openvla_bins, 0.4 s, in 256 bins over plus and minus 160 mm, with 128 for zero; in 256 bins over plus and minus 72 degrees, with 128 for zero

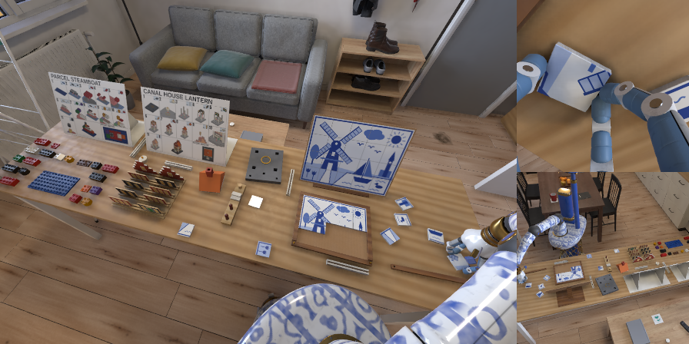R 706 289 750, 1 60 80, -15 -79 59, 34, tips 0 -62 148, 6 2 146, -6 2 146. Base. Head 45 54. Camera 790, 0 -59 -81

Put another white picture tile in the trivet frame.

122 121 120 128 128 128 33 128 132 128 128 128 128 128 128 128 128 128 128 128 128
